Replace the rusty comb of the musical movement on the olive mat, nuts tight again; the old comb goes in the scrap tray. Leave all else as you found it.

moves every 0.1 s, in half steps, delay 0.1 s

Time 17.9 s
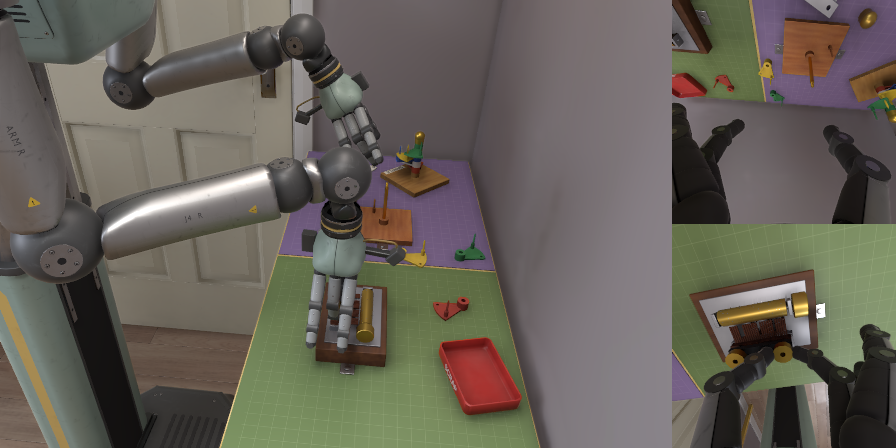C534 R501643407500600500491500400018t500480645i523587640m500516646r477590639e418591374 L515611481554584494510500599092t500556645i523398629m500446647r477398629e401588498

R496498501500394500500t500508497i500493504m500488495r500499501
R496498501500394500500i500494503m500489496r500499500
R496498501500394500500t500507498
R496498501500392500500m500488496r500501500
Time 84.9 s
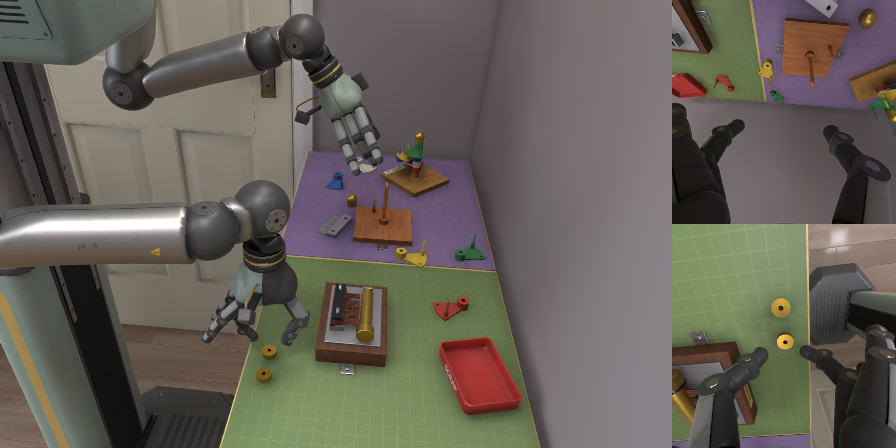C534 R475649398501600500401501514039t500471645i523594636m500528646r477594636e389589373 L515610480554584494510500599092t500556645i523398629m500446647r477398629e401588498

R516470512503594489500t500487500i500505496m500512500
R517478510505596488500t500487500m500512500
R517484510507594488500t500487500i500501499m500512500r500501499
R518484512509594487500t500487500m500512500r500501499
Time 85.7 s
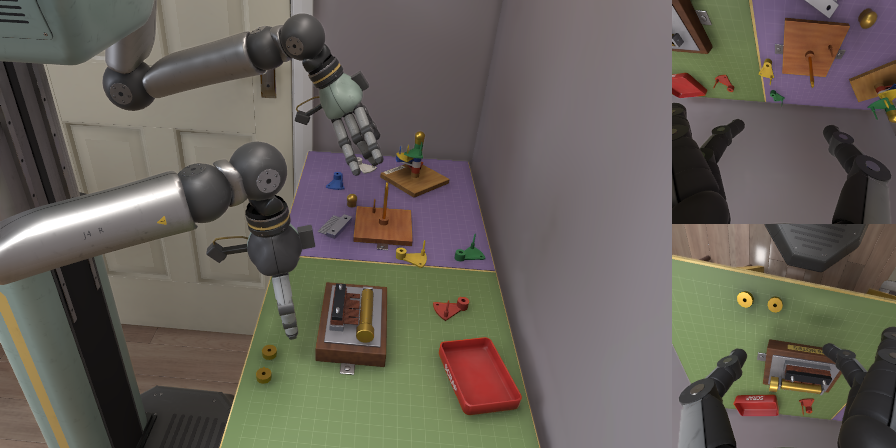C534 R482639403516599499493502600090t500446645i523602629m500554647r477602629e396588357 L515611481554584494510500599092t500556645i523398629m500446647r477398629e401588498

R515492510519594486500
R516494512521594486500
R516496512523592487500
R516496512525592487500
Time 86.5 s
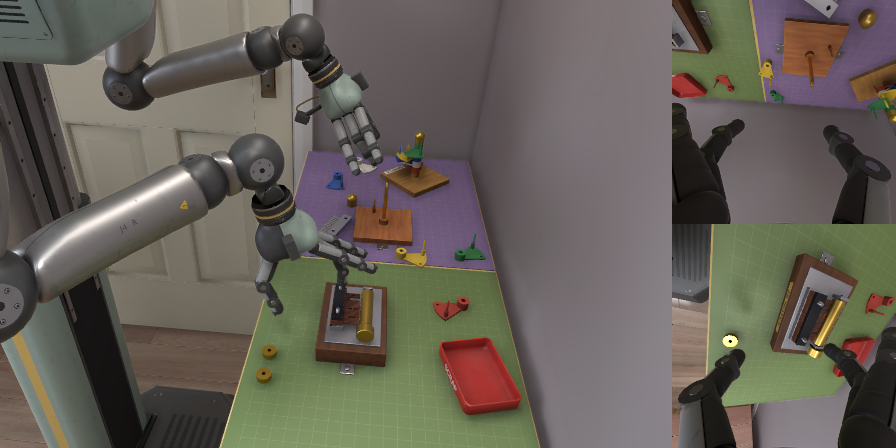C534 R490637408532595497593470521092t500444645i523602629m500554647r477602629e414585344 L515611480554584494510500599092t500556645i523398629m500446647r477398629e401588498

R514500513533588485500e528504519
R513500511535590484500
R514502513537586485500
R515504510537586485500
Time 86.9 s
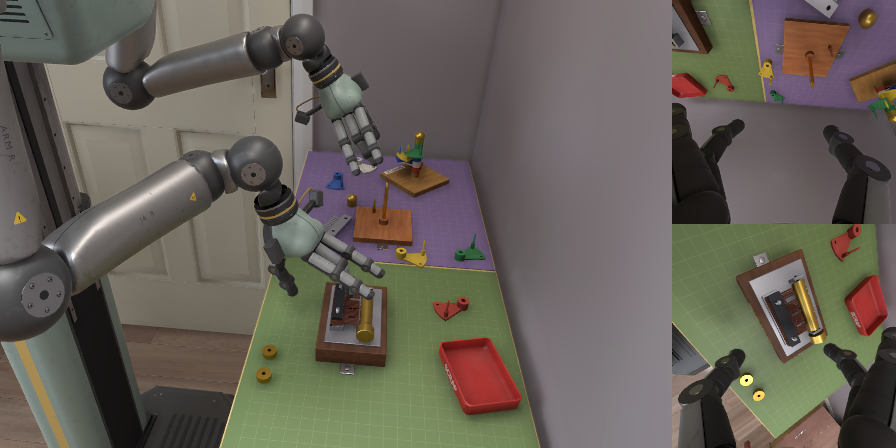C534 R494637410540592497579464451092t500444645i523603629m500554647r477602629e421586348 L515611481554584494510500599092t500556645i523398629m500446647r477398629e401588498

R513504511539586485500
R513502511539584485500e444516574
R510506508536572486500e449510562
R510504508532560487500
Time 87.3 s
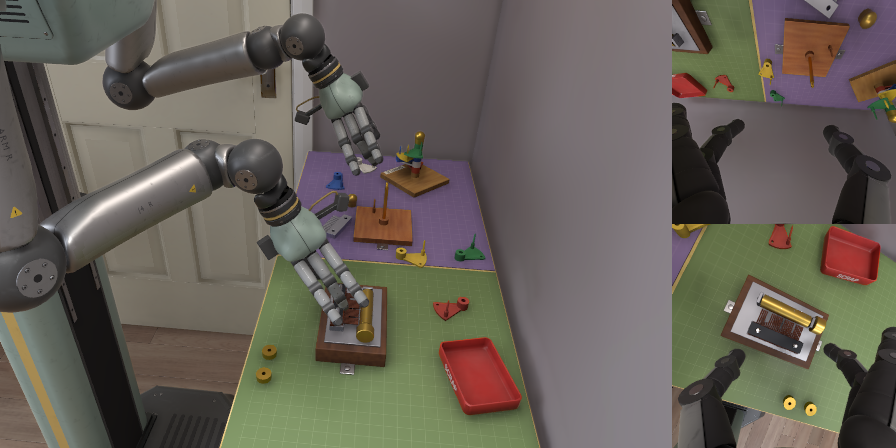C534 R498638413546589496529481406092t500444645i523603629m500554647r477602629e411590363 L515610481554584494510500599092t500556645i523398629m500446647r477398629e401588498

R507502504525544491500
R505500503517530493500
R502500501507516496500
hold
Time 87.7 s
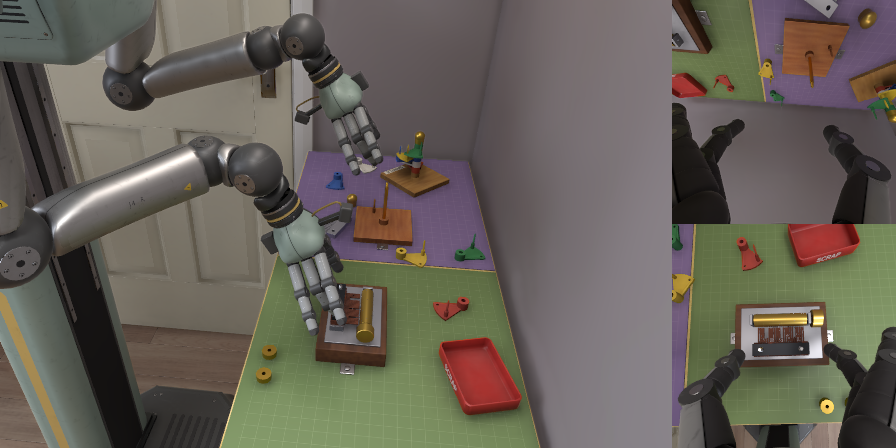C534 R500639414551586496493499400092t500444645i523603629m500554647r477602629e403591372 L515611481554584494510500599092t500556645i523398629m500446647r477398629e401588498

hold
hold
hold
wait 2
R500506500
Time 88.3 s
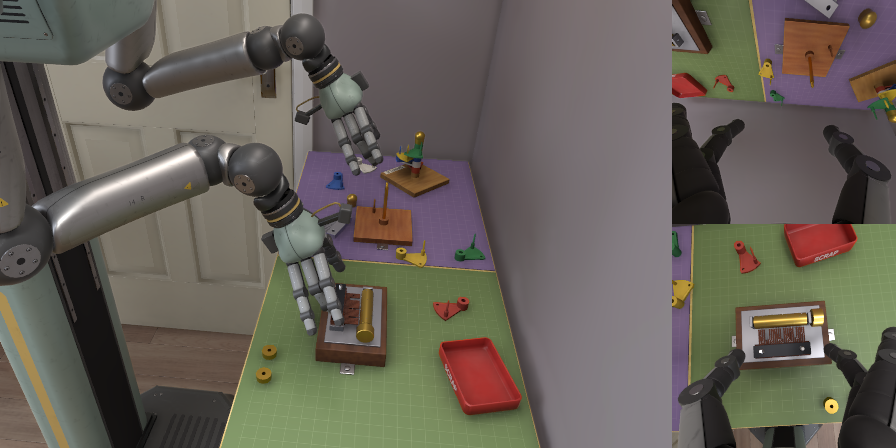C534 R500639414551586495491499400092t500444645i523603629m500554647r477602629e403591373 L515611481554584494510500599092t500556645i523398629m500446647r477398629e401588498

R502516501
R503528503502500499500
R501532502
R498524501
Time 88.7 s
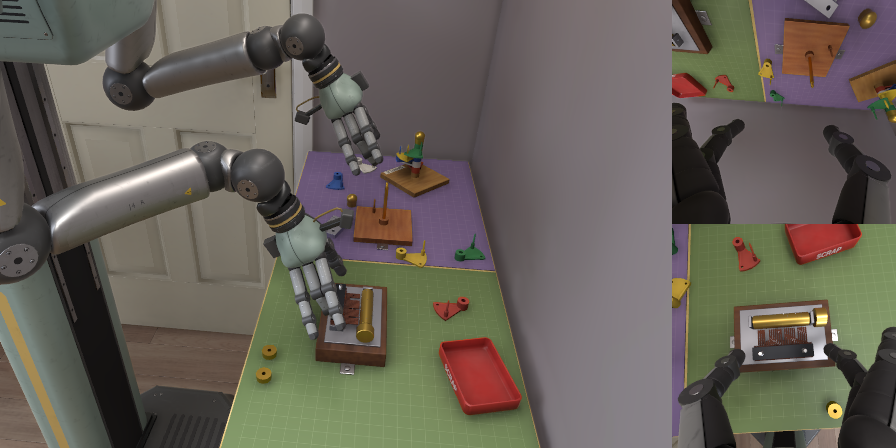C534 R501643415551586495491500400092t500444645i523603629m500554647r477602629e402591373 L515611481554584494510500599092t500556645i523398629m500446647r477398629e401588498

R498514501
hold
hold
hold
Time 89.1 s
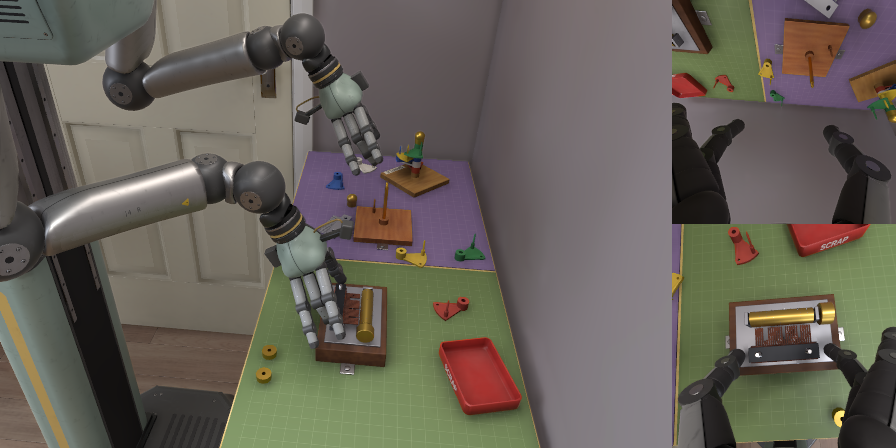C534 R501646415551586495491500400092t500444645i523603629m500554647r477602629e400591374 L515611481554584494510500599092t500556645i523398629m500446647r477398629e401588498

Rt500505500m500497500
Rt500507500m500493500
Rt500506500m500495500
Rt500503500m500495500
Rm500495500
hold
Rt500498500m500499500
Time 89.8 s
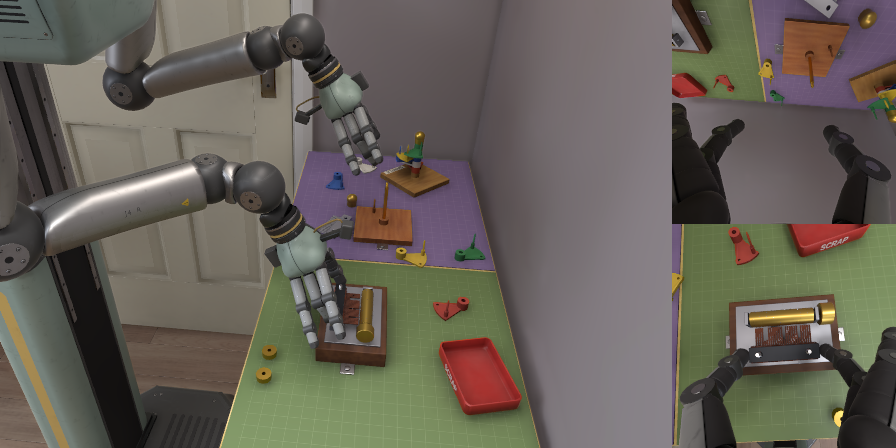C534 R501646415551586495491500400081t500450645i523603629m500548647r477602629e400591374 L515611481554584494510500599092t500556645i523398629m500446647r477398629e401588498

Rt500502500i500499501m500495500r500499501
Rt500506500i500494505m500490500r500495504
Rt500508500m500486499r500494505
Rt500508500i500494505r500494505
Rt500510500i500494505m500485499r500494505
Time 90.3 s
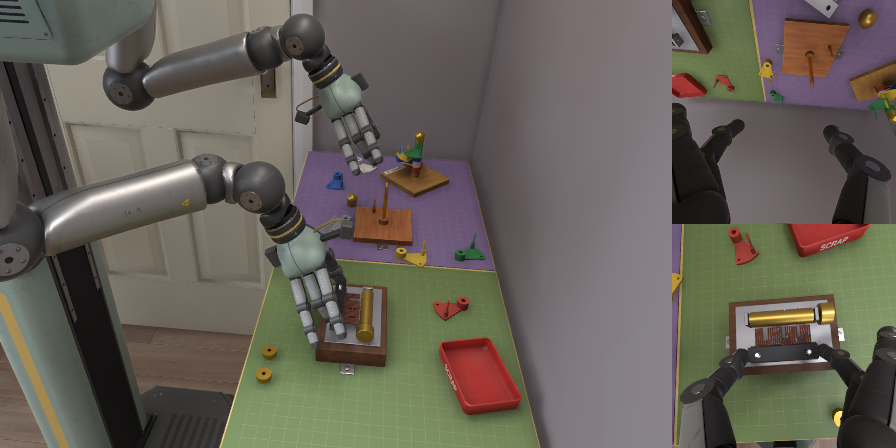C534 R501646415551586496491500400078t500450645i523598633m500546647r477599632e400591374 L515611481554584494510500599092t500556645i523398629m500446647r477398629e401588498

Ri500494505r500494505
Ri500493505r500493505
hold
R498494501
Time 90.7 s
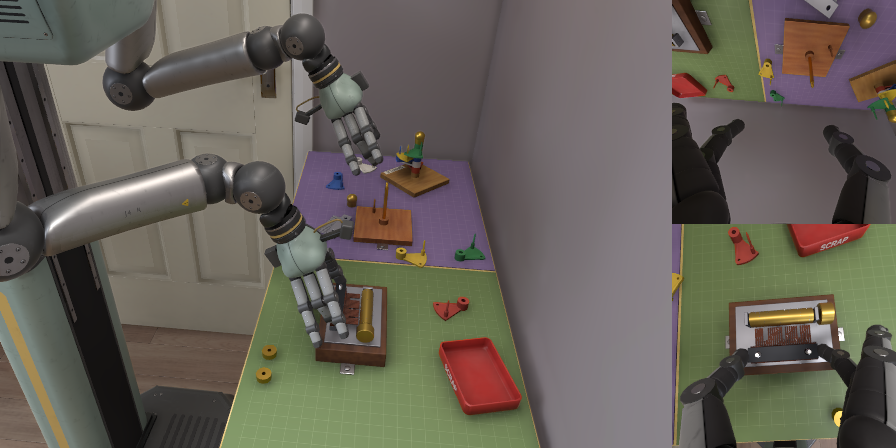C534 R501646415551586496491500400077t500450645i523592638m500545647r477592638e400591374 L515611481554584494510500599092t500556645i523398629m500446647r477398629e401588498

R498486501i500497502r500496502
R498474501i500496502r500496502e512500492
R498466501r500496502
R489464489r500495502
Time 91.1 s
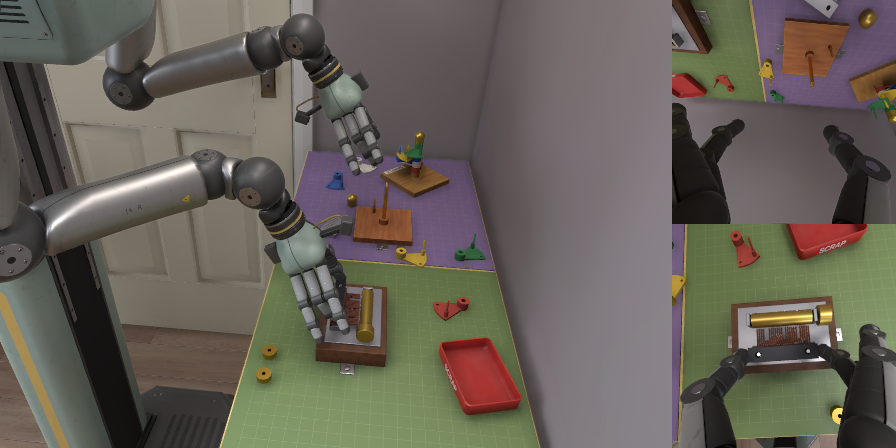C534 R501644415551586496491500400077t500450645i523587641m500545647r477586641e401591373 L515610481554584494510500599092t500556645i523398629m500446647r477398629e401588498

R473464470i500497502r500495502
R455478448i500496502r500495502
R439502430r500496502e435484429
R438522426e422474422
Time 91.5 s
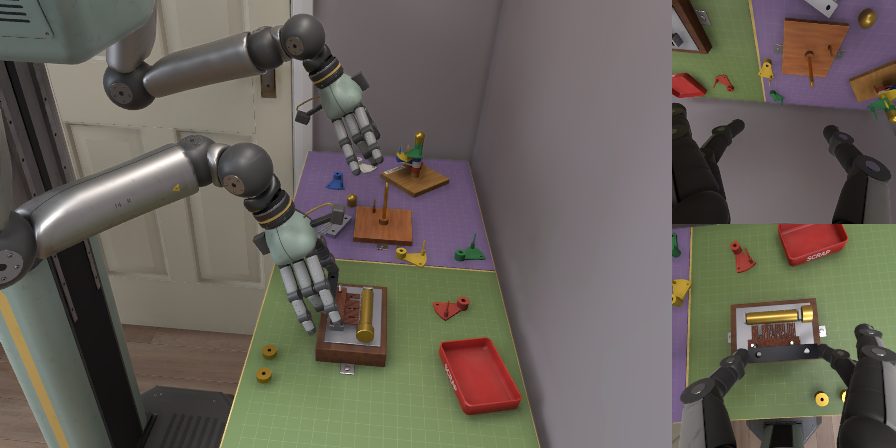C534 R496637409551586496491500400077t500450645i523583643m500545647r477581644e398590367 L515611481554584494510500599092t500556645i523398629m500446647r477398629e401588498

R445538436e423468432
R459540455i500498501
R474532474
R486518487
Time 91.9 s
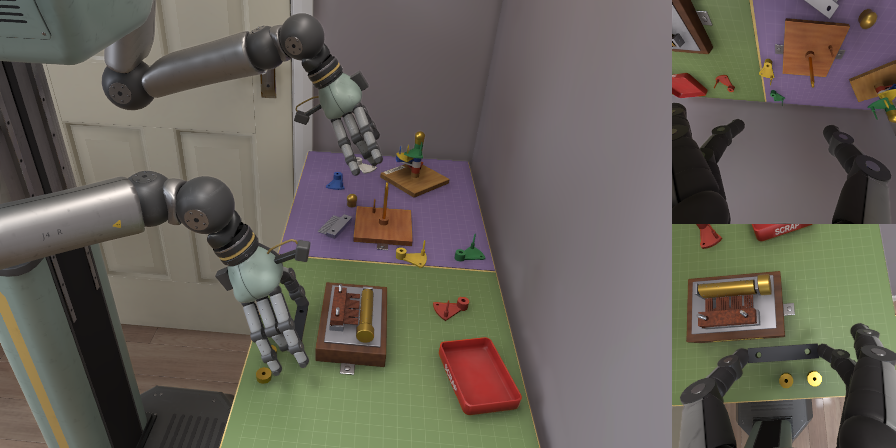C534 R485644396551586496491500400077t500450645i523581644m500545647r477578645e383584354 L515610480554584494510500599092t500556645i523398629m500446647r477398629e401588498

R495506497
hold
hold
hold
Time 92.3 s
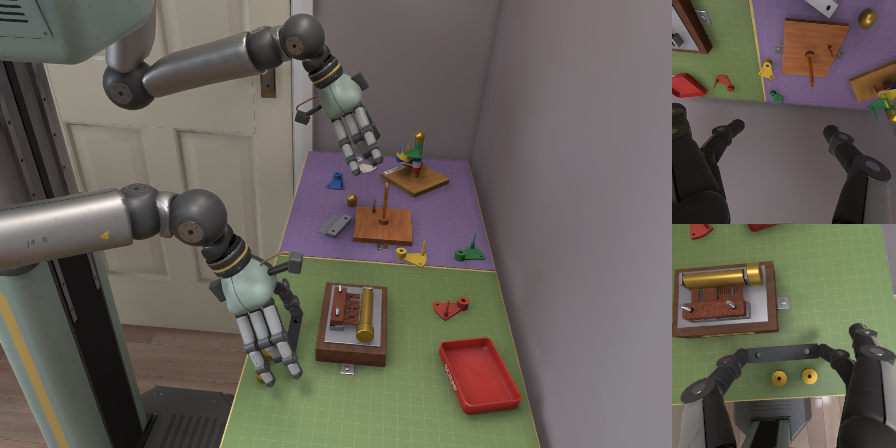C534 R483646394551586495491500400077t500450645i523579645m500545647r477578645e381583352 L515611481554584494510500599092t500556645i523398629m500446647r477398629e401588498

hold
R498500501
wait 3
R491504498
R480510495
R462522492
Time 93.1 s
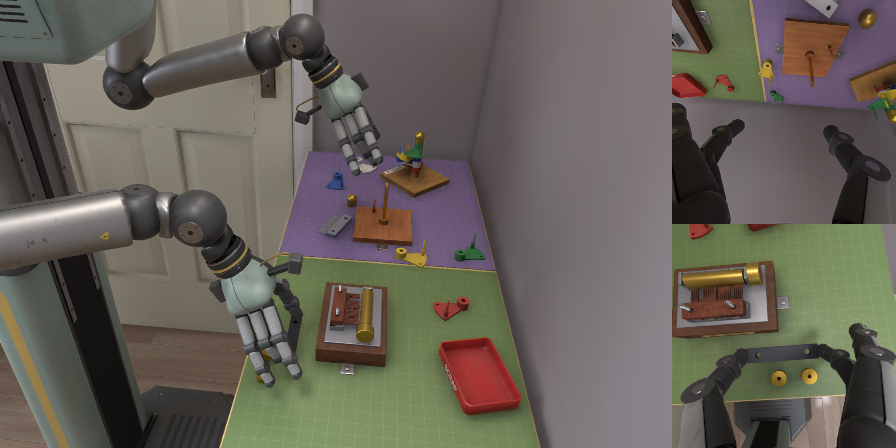C534 R483647394551586496491500400077t500450645i523579645m500545647r477578645e381583352 L515611480554584494510500599092t500556645i523398629m500446647r477398629e401588498

R450532491
R457536493
R472534495
R487526497500498500500e498498492
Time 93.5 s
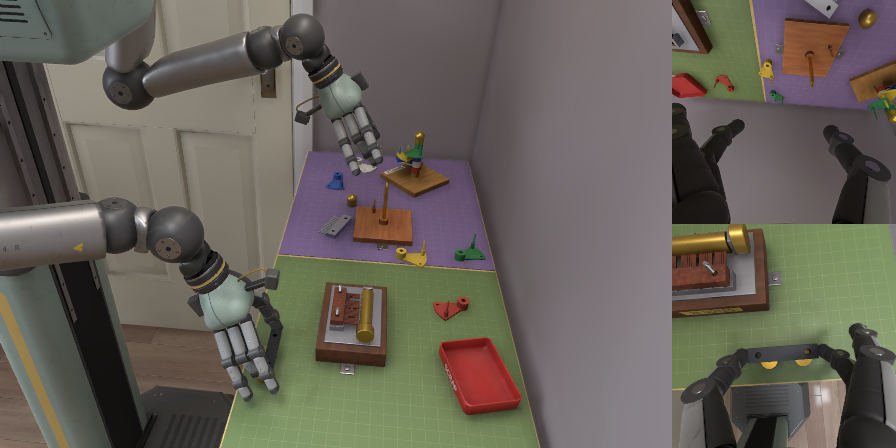C534 R474653392551586495491500400077t500450645i523579645m500545647r477578645e374580350 L515610480554584494510500599092t500556645i523398629m500446647r477398629e401588498

R496514499e504500493
R500506500e503500497
Re502500501
hold
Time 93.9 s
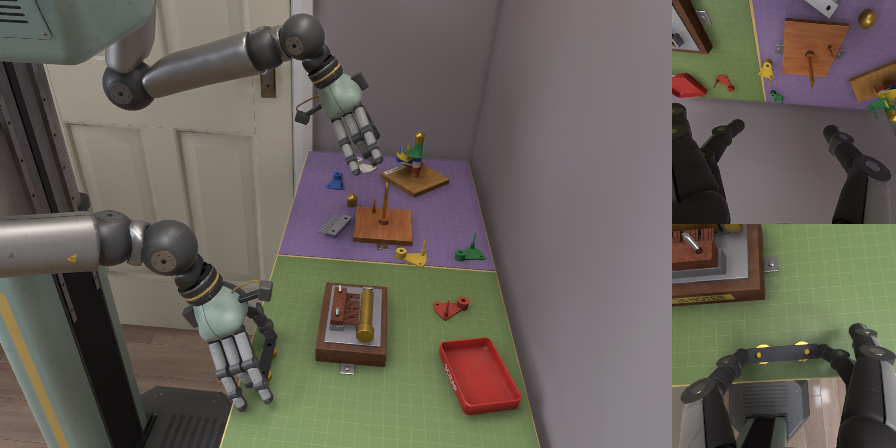C534 R473657392551586496491500400077t500450645i523579645m500545647r477578645e374579349 L515610480554584494510500599092t500556645i523398629m500446647r477398629e401588498

hold
Rt500505500m500492500
Rt500499500m500499500
Rm500501500
R498500501t500499500
Rt500499500m500501500
Rm500501500
R500494500
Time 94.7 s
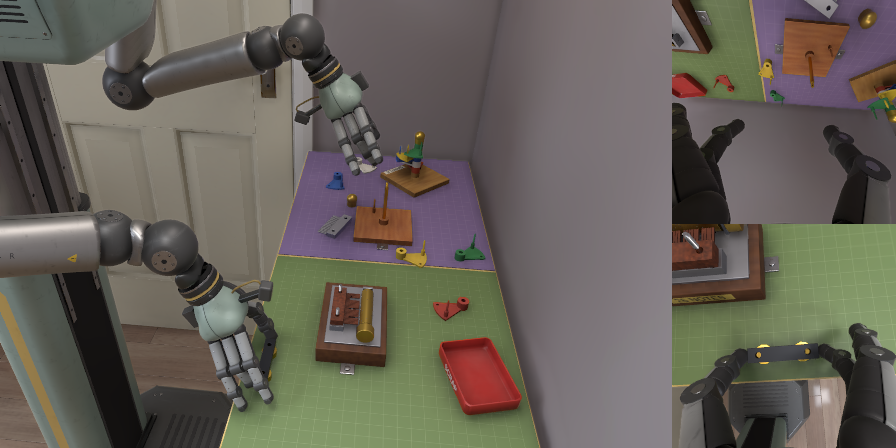C534 R473657392551586496491500400081t500448645i523579645m500547647r477578645e374579349 L515610480554584494510500599092t500556645i523398629m500446647r477398629e401588498

R498484501
R501466502
R504448505t500497500i500507496m500502500r500507497
R517436516t500495500i500514492m500506500r500514492e514512515
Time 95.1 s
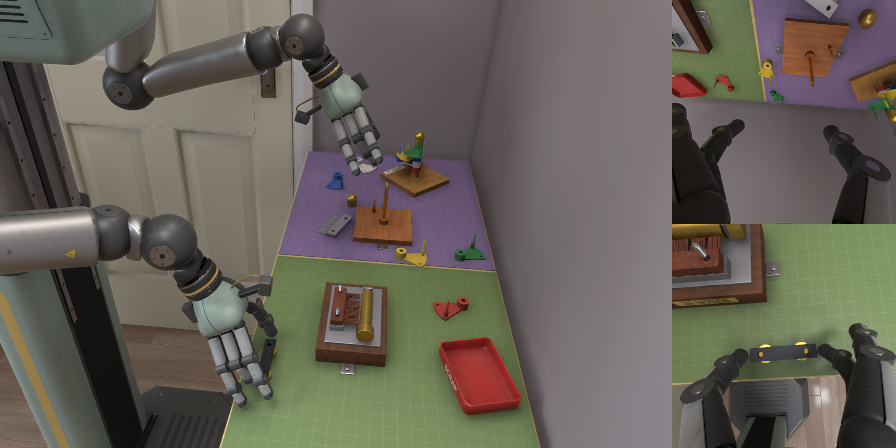C534 R473654392551586496491500400082t500448645i523579645m500548647r477578645e374579349 L515610480554584494510500599092t500556645i523398629m500446647r477398629e401588498

R538430531t500494500i500517489m500507500r500517490e538528539
R556440545i500513491m500505500r500516489e559540564
R567456556i500511492r500512491e576542579
R575474560498502501500t500500499i500507494e585538582
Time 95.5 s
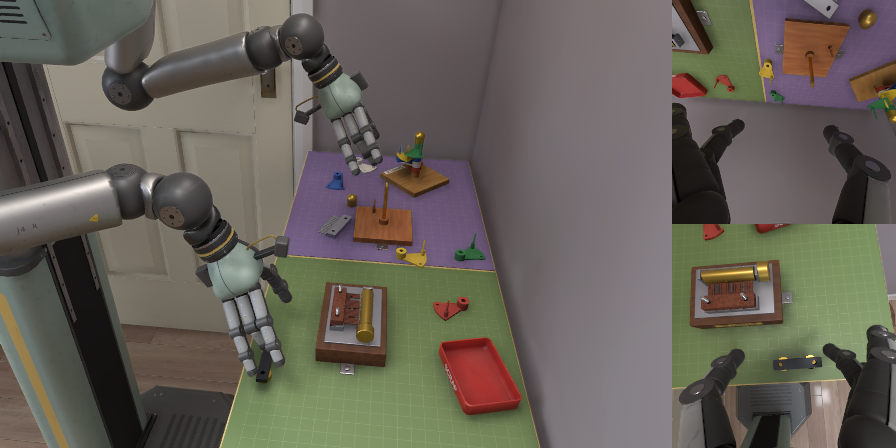C534 R480640398551586496492501400093t500443645i523595635m500554647r477595636e380584356 L515610480554584494510500599092t500556645i523398629m500446647r477398629e401588498

R575490562i500505496r500504496e586528578
R567508556500500500500t500502500
R553530543r500502499
R535542528t500501500
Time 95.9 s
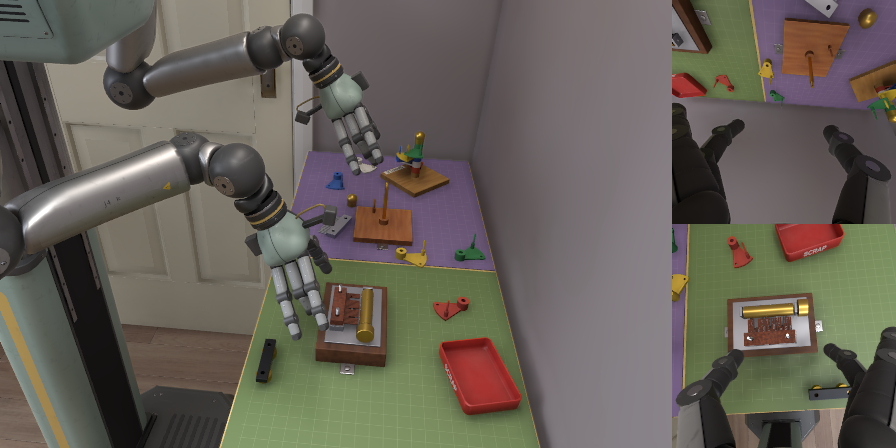C534 R496638411551586495491500400094t500443645i523603629m500554647r477601630e397590372 L515611481554584494510500599092t500556645i523398629m500446647r477398629e401588498

R512544513
R501538502
R496524499
R497512497
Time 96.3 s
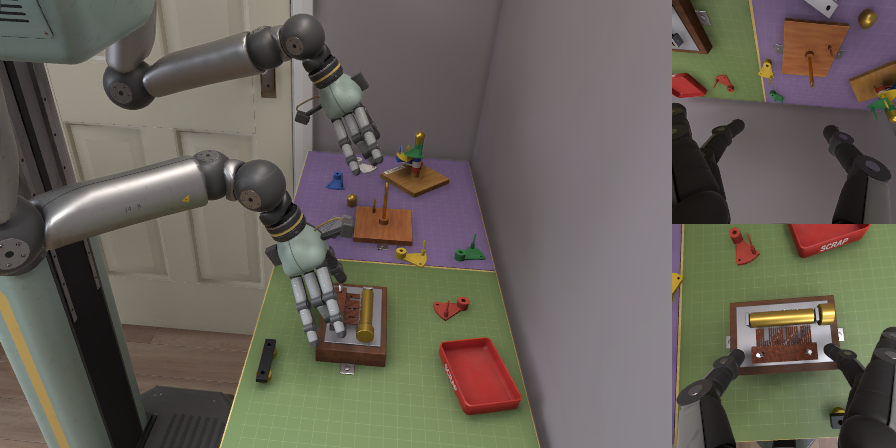C534 R501647415551586495491500400093t500444645i523603629m500554647r477603629e399590377 L515611481554584494510500599092t500556645i523398629m500446647r477398629e401588498

hold
R498500499
hold
Rt500503500m500497500
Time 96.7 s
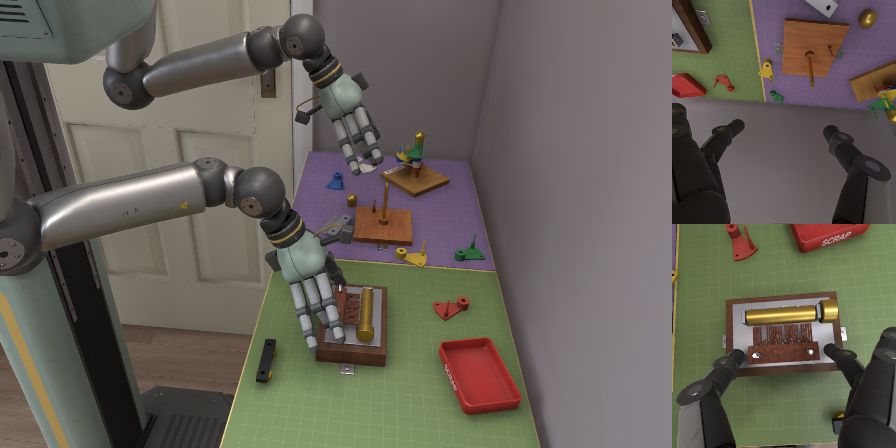C534 R501649415551586495491500400092t500444645i523603629m500554647r477603629e398590376 L515611481554584494510500599092t500556645i523398629m500446647r477398629e401588498

Rt500507500m500495500
Rt500509500
Rt500503500m500495500
Rt500501500m500495500
Rt500496500m500499500
Rt500501500m500494500r500499501
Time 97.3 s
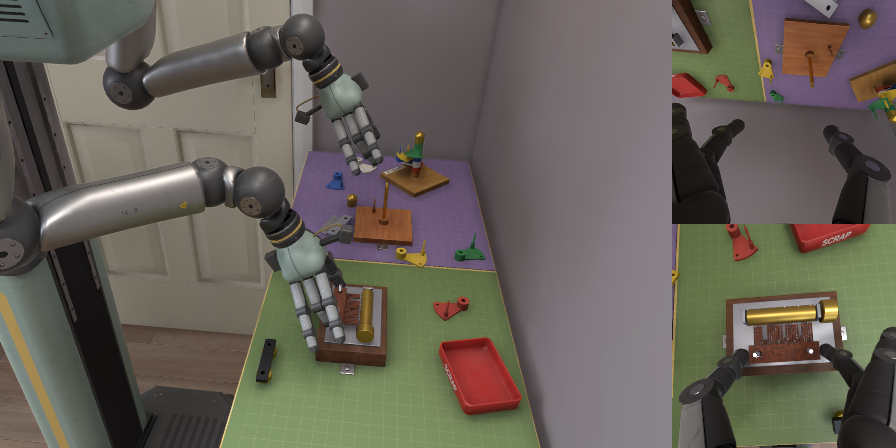C534 R501648415551586495491500400081t500449645i523603629m500548647r477603629e398590376 L515611481554584494510500599092t500556645i523398629m500446647r477398629e401588498

Rt500507500i500497503m500488499r500495504
Rt500510500i500493506m500484499r500494505
Ri500492506r500494505
Rt500510500i500493506m500485499r500494505
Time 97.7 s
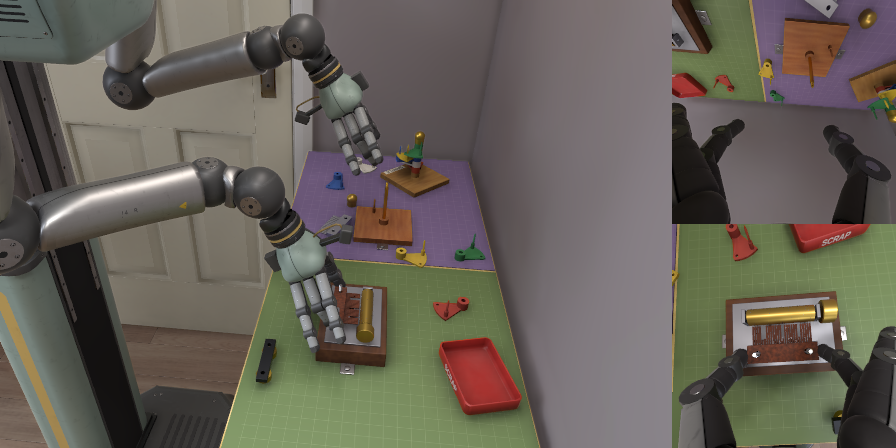C534 R501648415551586495491500400078t500450645i523600632m500545646r477599632e398590376 L515611481554584494510500599092t500556645i523398629m500446647r477398629e401588498

Ri500494505r500494505
Ri500493504r500493505
Rt500510500r500494504
hold
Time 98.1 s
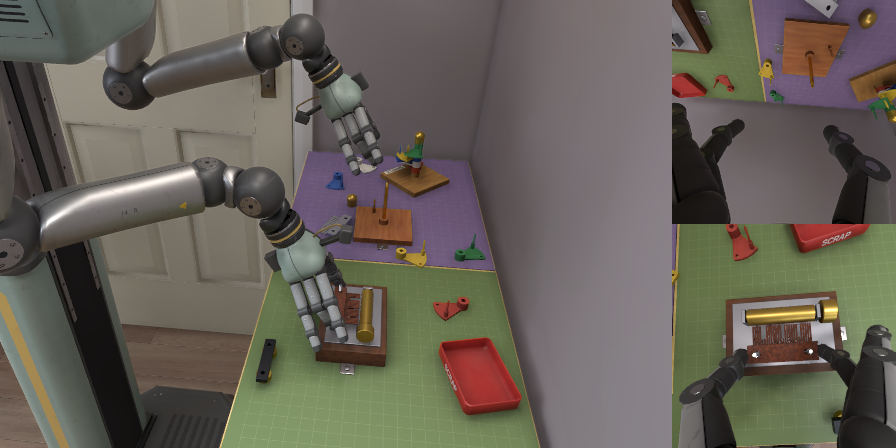C534 R501648415551586495491500400077t500450645i523592638m500545646r477592638e398590376 L515611481554584494510500599092t500556645i523398629m500446647r477398629e401588498

R498494501i500502499r500496502 L498502501501500502500
R498486501r500496502 L497508503501502504500
R500478500r500496502 L493520506505504509500
R500472500r500495502 L488532510507508517500
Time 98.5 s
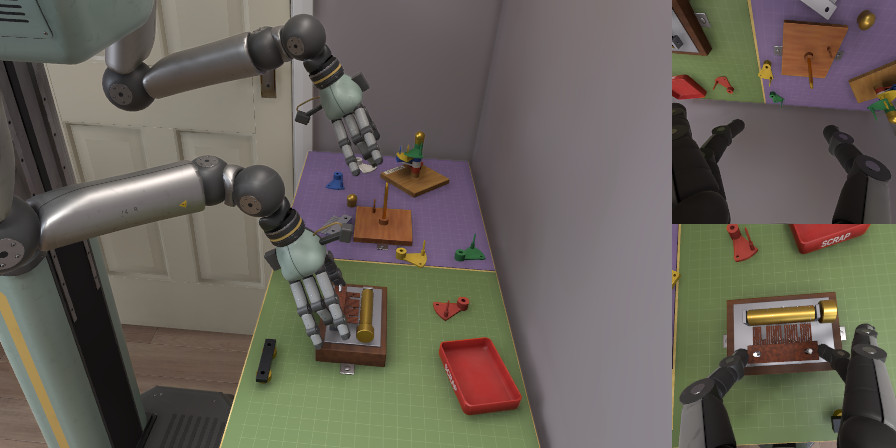C534 R501647415551586495491500400077t500450645i523586642m500545646r477586641e398590376 L515612481553585494511500599092t500556645i523398629m500446647r477398629e401588495

R498468501e515502494 L483542513508510523500
R498464499r500495502 L479552514510512528500
R509464493r500496502 L478558519513514532500
R529464484500502500500 L479558520511516532500
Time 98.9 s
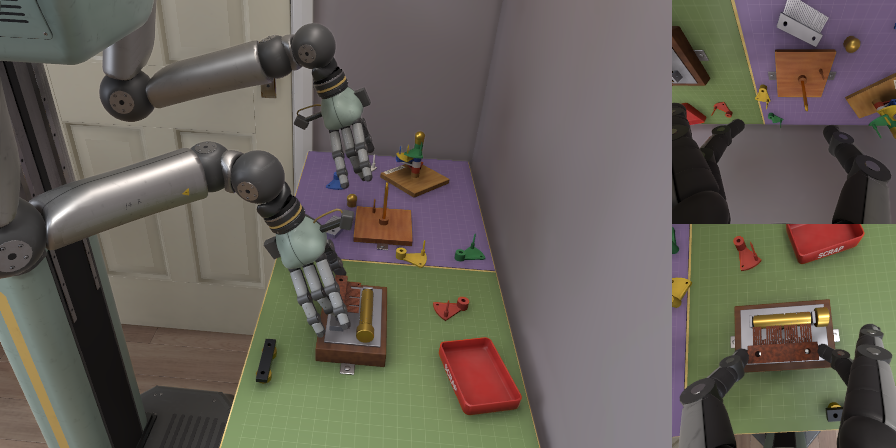C534 R501641415551586496491500400077t500450645i523588640m500545646r477581644e400591375 L511621483538592496519497598092t500556645i523398629m500446647r477398629e404589485

R552474471 L481562520509516533500
R573488457500504500500 L480570518507516533500
R582502450500504500500 L482572517506514529500
R586504449500504500500 L483568513504510524500
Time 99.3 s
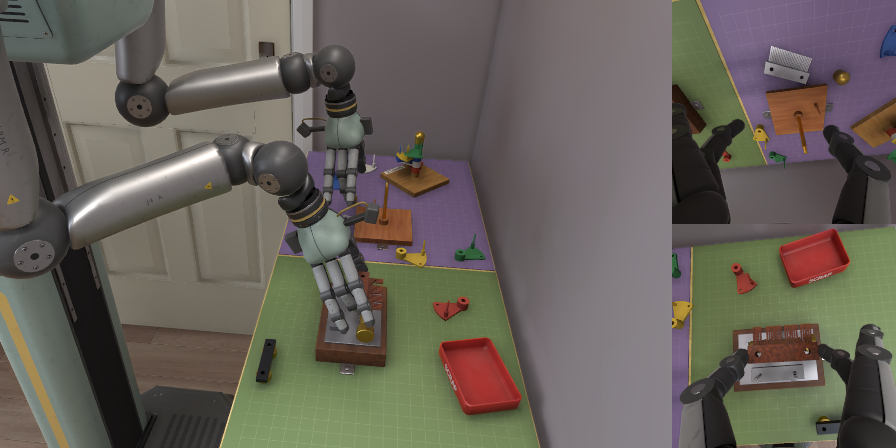C534 R512636409551586495490500401077t500450645i523589640m500545646r477578645e408591376 L506635488514599498532497595092t500556645i523398629m500446647r477398629e412590483

R586508449500504500500 L486556510504508515500
R584512450500504500500 L491536507503504510500
R580520451499504498500e551494521 L494518502501502504500
R580528451499504498500e557490519
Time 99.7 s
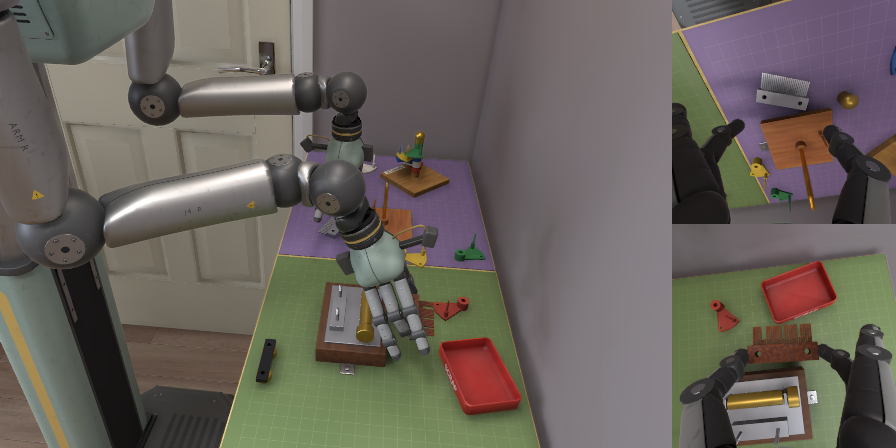C534 R531638398550586493487500401077t500450645i523589640m500545646r477578645e418590381 L503647490500600500538500593092t500556645i523398629m500446647r477398629e416591487

R574532453501504498500e559488517 L498500499
R564532462
R546526473500502500500
R530516481
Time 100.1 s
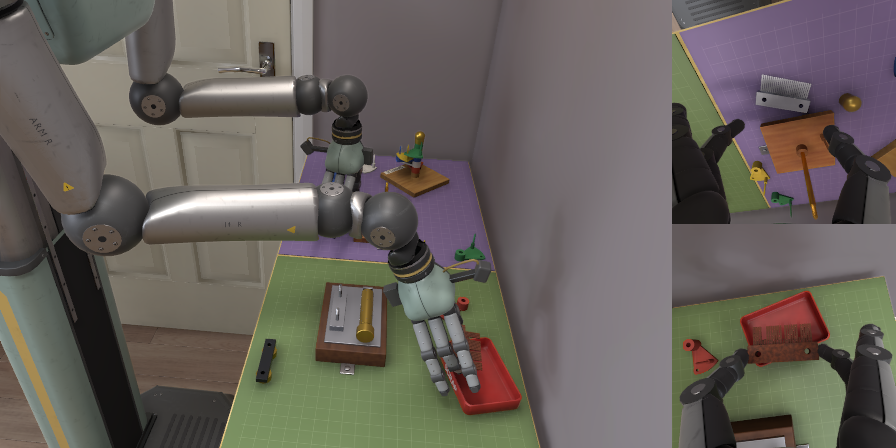C534 R548645389550586492484500401077t500450645i523589640m500545646r477578645e430588385 L503648490500600500538500592092t500556645i523398629m500446647r477398629e416591487

R514506490
R503500495
hold
R498498501499500498500
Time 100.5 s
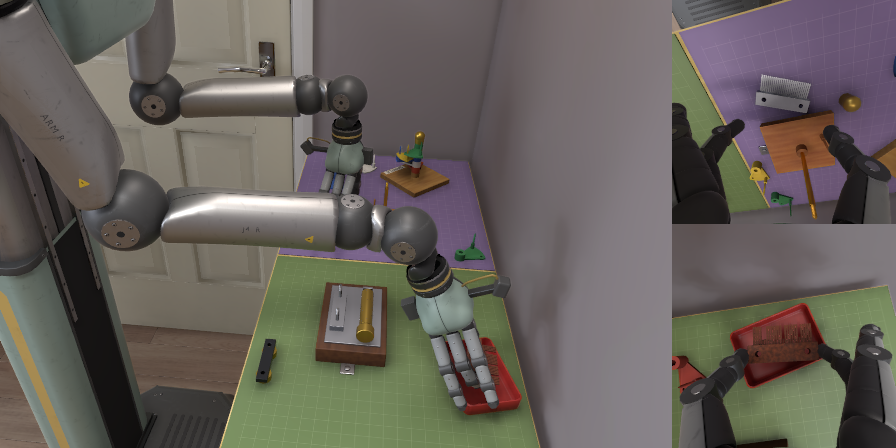C534 R552648386550586491483500401077t500450645i523589640m500545646r477578645e435587385 L503648490500600500538500593092t500556645i523398629m500446647r477398629e416591487

hold
hold
hold
hold
R498498501501500502500 L494506500
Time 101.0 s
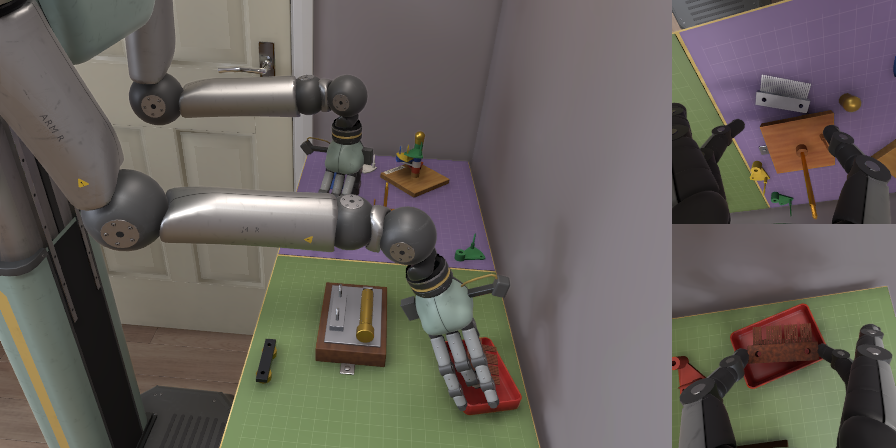C534 R552648386551586491483500401077t500450645i523589640m500545646r477578645e434587385 L503648490500600500538500593092t500556645i523398629m500446647r477398629e416591487

R500500500502500506500 L490516501
R502502501503500512500 L484532500
R502506501503500518500 L482544501
R507512502504500522500 L485546500
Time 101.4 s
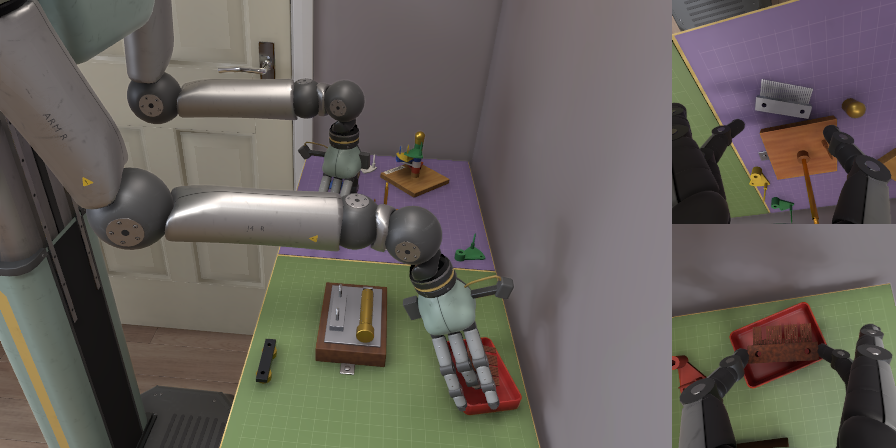C534 R553648386546588492483500401077t500450645i523589640m500545646r477578645e437586385 L501652490500600500538500593092t500556645i523398629m500446647r477398629e414591489

R505520503504500522500 L492538500
R502526501504500513500 L498526501
R498528501 L499514498t500496500m500501500
R496522499 L498504499t500493500m500504500
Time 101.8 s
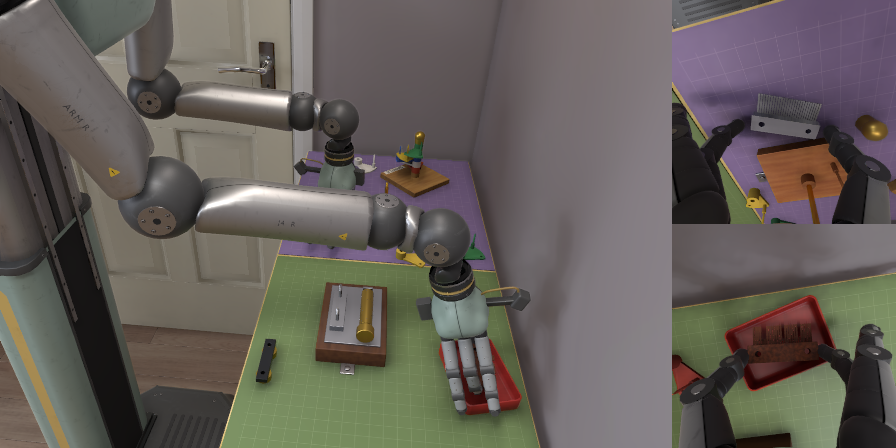C534 R554653387534594494484500401077t500450645i523589640m500545646r477578645e446582386 L500661490500600500538500593092t500556645i523398629m500446647r477398629e413591493

R498512499500500500500t500507500m500488500 Lm500508500
Rt500502500m500496500 L498500499500500500500t500497500m500505500
Rt500499500m500501500 Lm500505500
Lt500499500m500505500
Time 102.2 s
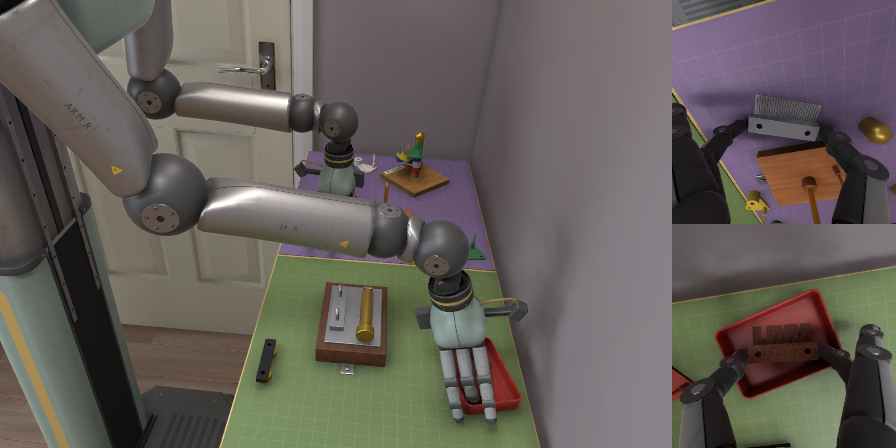C534 R554657387533594495483500401078t500450645i523589640m500546647r477578645e447582386 L499661490500600500538500593084t500551645i523398629m500449647r477398629e413591493

Rt500499500m500501500 Lt500498500
Rt500499500 Lt500497500m500506500
Rt500497500m500503500 Lt500497500
Ri500505496m500504500r500509495 Lt500501500m500501500
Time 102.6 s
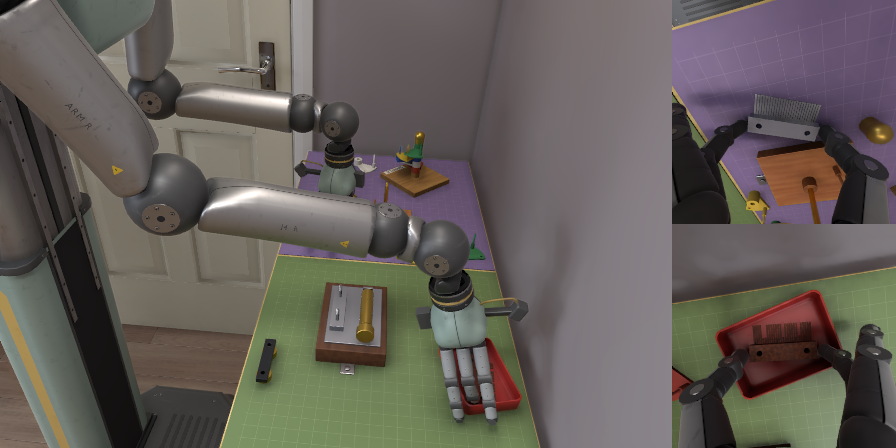C534 R554657387533594495484500401081t500449645i523589640m500547647r477578645e447582386 L500661490500600500538500593081t500550645i523398629m500451646r477398629e413591493

Rt500498500i500509493m500504500r500514492 Lt500498500i500501501m500507500r500501501
Ri500507494r500514492 Lt500494500i500506505m500512500r500506505
Ri500507495r500513492 Lt500491500m500516500
Ri500512491r500510493 Li500506505m500514500r500506505
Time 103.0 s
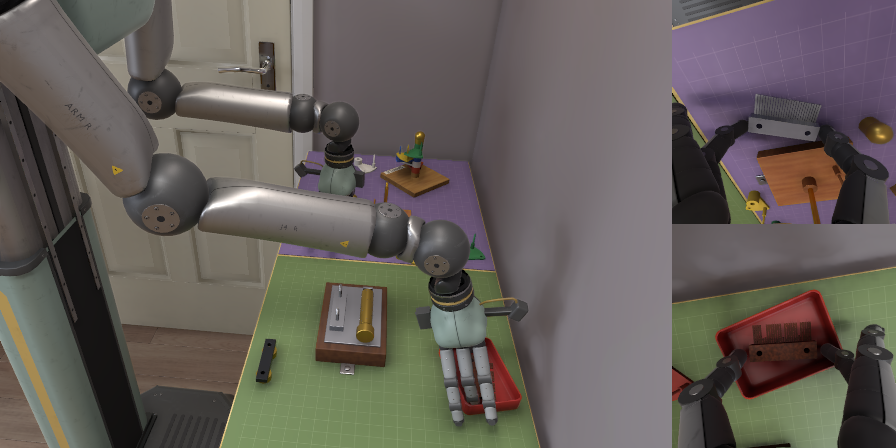C534 R554657387533594495484500401087t500447645i523592638m500551647r477589639e447582386 L500661490500600500538500593080t500550645i523399630m500452646r477399630e413591493

Rr500509493 Lt500490500i500506505m500515500r500506505
Ri500507494r500506495 Li500507505r500507505
Li500507505r500507505
Rr500502498 Li500507504r500507504
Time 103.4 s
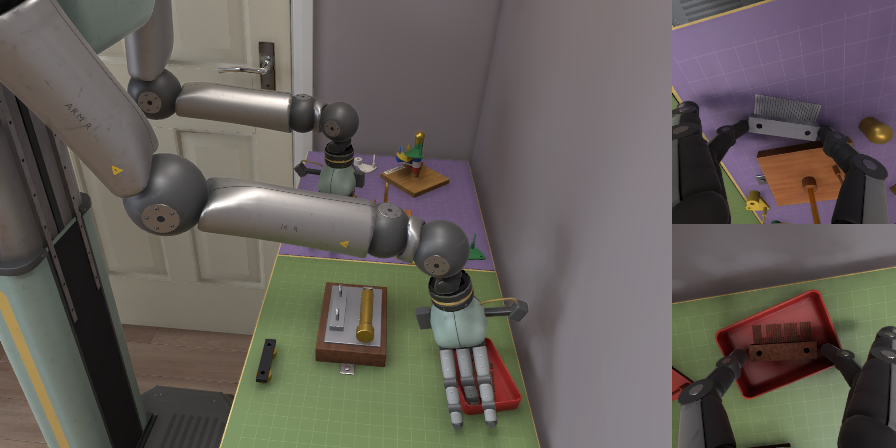C534 R554657387533594495484500401087t500447645i523601631m500551647r477600631e447582386 L500661490500600500538500593078t500549645i523407637m500453646r477407637e413591493

Li500507504m500516499r500507504
Ri500501499 Li500506504r500506504
Li500506503r500506503
L498498501
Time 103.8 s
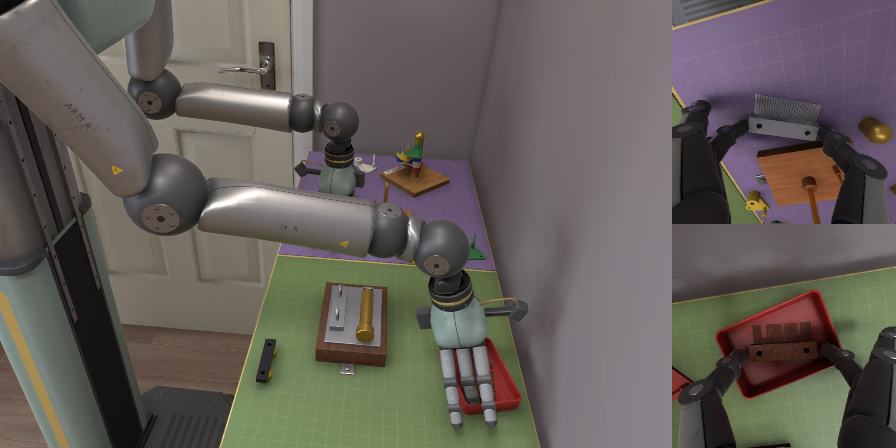C534 R554657387533594495484500401087t500447645i523602630m500551647r477602629e447582386 L500661490500600500538500593078t500548645i523415642m500453646r477415642e413591493

R498492501 L498490501
R498482501t500499500i500502498m500502500 L498480501i500503501r500503501
R498470499t500497500m500503500 L498464499
R495458495 L497450497500498500500
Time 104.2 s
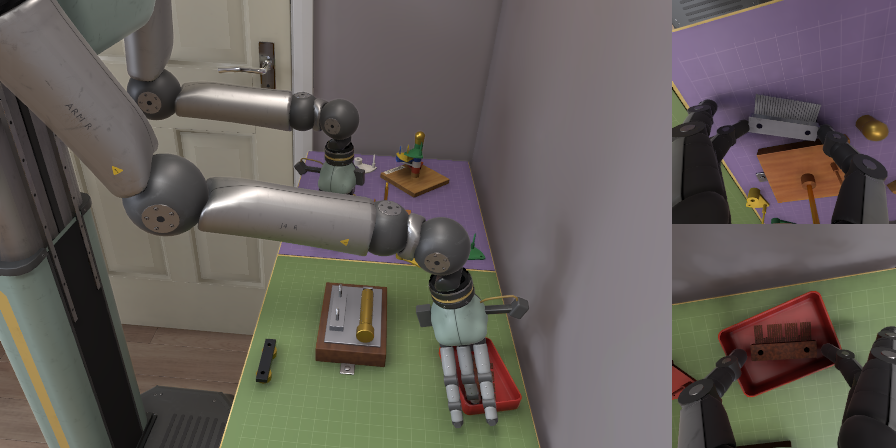C534 R554655387533594495484500401087t500447645i523601631m500552647r477602629e447582386 L500660490500600500538500593078t500548645i523420644m500453646r477420644e413591492

R484440486 L498428484500482500500
R468428474499500498500 L498412469500460500500
R449430464499498496500 L497422451498434501500
R432436463499498496500 L495440437496412501500
